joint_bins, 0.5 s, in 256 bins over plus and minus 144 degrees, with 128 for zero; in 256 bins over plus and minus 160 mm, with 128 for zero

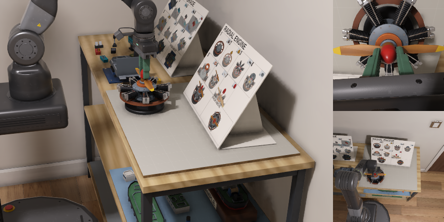R joints 3 28 106 0 46 -9, 442 -86 136, 0 0 -100, -12 99 0, 27. Torso joints 463. Base. Camera 67 -1748 836, 24 86 -44, 97 -26 1

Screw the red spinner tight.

128 128 128 128 128 183 48 128 128 128 128
